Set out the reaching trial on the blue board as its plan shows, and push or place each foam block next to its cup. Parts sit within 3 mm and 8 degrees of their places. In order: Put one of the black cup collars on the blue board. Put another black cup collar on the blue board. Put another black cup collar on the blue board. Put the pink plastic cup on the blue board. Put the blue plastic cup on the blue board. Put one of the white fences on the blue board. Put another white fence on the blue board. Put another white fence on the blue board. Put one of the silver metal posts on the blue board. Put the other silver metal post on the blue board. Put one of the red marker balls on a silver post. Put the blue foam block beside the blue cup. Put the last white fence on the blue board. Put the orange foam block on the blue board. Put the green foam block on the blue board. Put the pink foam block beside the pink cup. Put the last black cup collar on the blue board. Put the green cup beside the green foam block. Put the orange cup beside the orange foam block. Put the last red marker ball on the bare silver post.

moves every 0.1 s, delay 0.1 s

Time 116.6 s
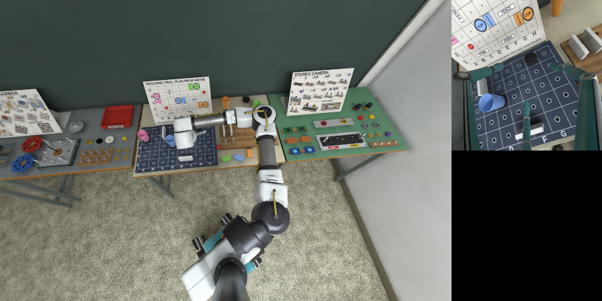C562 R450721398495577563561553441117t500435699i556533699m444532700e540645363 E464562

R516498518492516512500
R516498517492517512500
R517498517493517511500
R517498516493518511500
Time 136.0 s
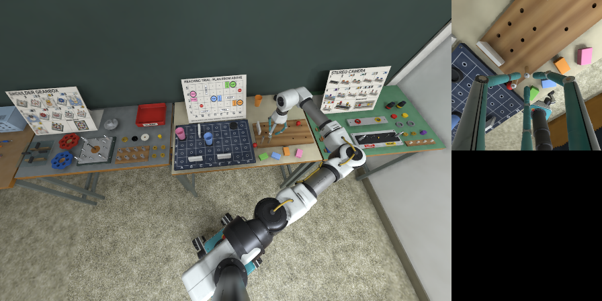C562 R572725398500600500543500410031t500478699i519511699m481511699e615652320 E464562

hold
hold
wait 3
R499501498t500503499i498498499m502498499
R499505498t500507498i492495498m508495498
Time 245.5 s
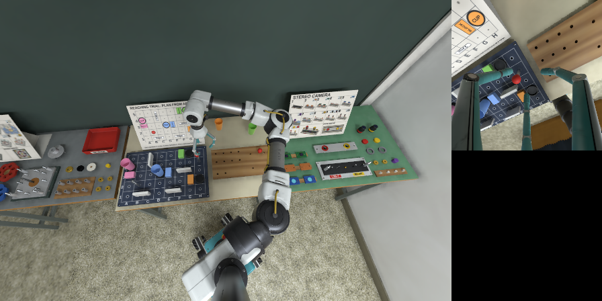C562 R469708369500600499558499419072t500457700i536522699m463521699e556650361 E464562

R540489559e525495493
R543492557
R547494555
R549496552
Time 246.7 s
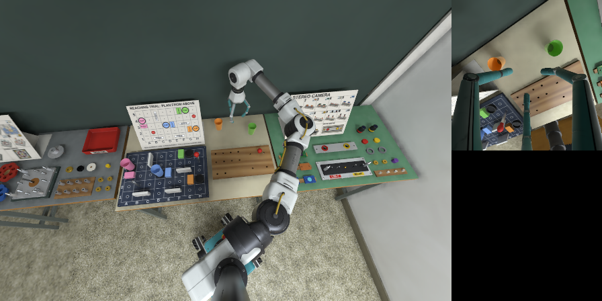C562 R517705417499600499558500419072t500457700i536522699m463521699e577649353 E464562

R561526508
R553535502
R538542498
R525543496
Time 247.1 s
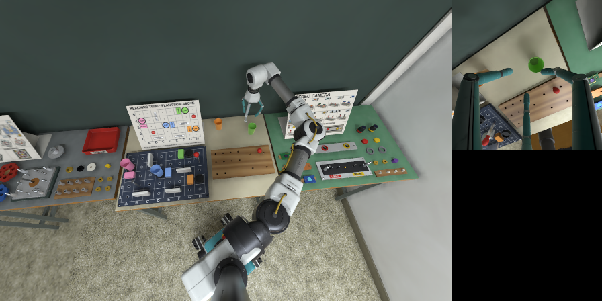C562 R537712422500600500558500419072t500457700i536522699m463521699e587652348 E464562

R513539496
R507532497
R502524498
R501516498
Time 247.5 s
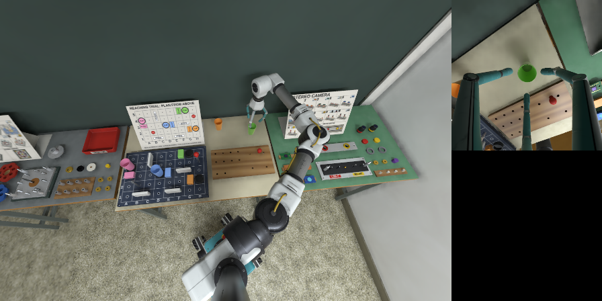C562 R544725421500600500558500419072t500457700i536522699m463521699e591655345 E464562

R500508498
hold
hold
hold
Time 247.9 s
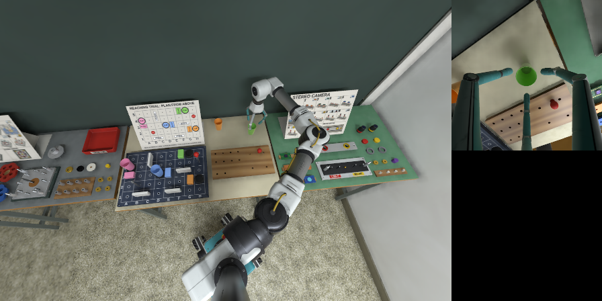C562 R544730421500600500558500419072t500457700i536522699m463521699e592656344 E464562

R499502498t500502500i499499501m502499501e498497502
R499505498t500505499i495496499m506497499e499499500
R499511498t500502500i499499500m501499500
R499516498
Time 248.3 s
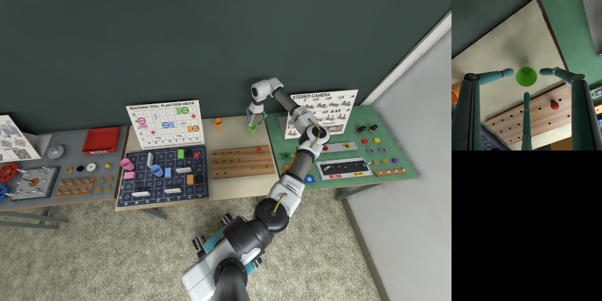C562 R544731421500600500558500419064t500461699i533519699m467519699e592655345 E464562

R500519498i502501501
R500518498
R500514498
R500509498
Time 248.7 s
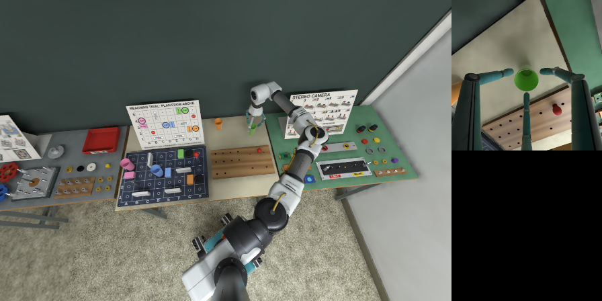C562 R544738421500600500558500419068t500460700i535520700m465520699e591657345 E464562

R500505498
hold
hold
hold
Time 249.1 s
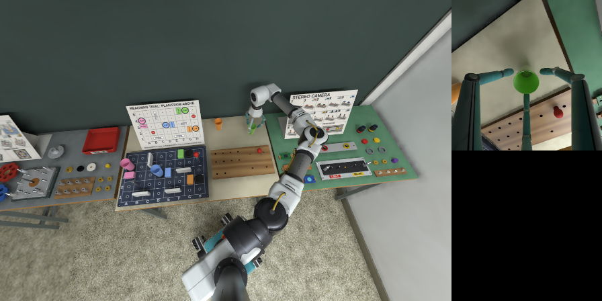C562 R544740421500600500558500419068t500460700i535520700m465520699e591658345 E464562

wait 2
Rt500505500i496497500m504498500
hold
Rt500505500i495498500m504498500
Rt500505500i495498500m504498500
Rt500505500i495498500m504498500
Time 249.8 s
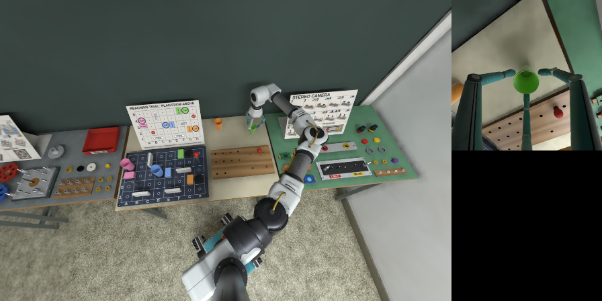C562 R544740421500600500558500419059t500465700i531518700m469518700e591658345 E464562

Rt500506500i495497500m504497500
Rt500506500i495497500m504497500
Rt500502499i498498499m502499499
Rt500505498i493495498m508496498
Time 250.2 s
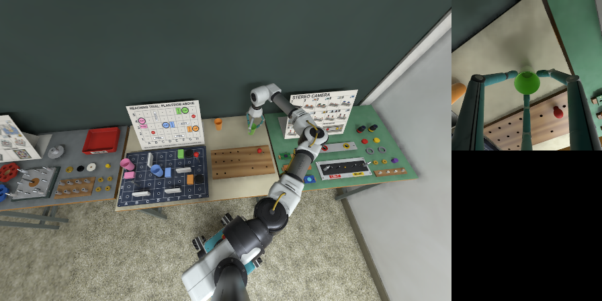C562 R544740421500600500558500419049t500470700i527516700m472516700e591658345 E464562

Rt500510497i487492496m513493496
Rt500512497i485491496m515492496
hold
R499496498i485491496
R499492498t500510498
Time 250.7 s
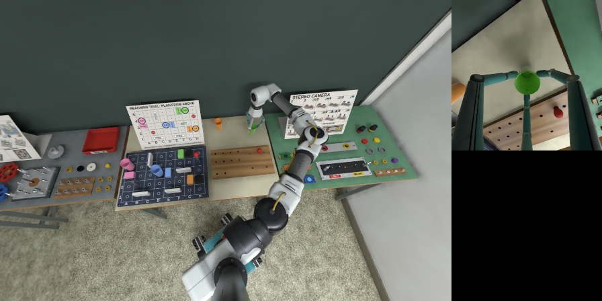C562 R544740421500600500558500419047t500471699i526516699m474516699e591658345 E464562

R497483498
R494474496500498500500
R484471492500497500500
R468474485500496500500
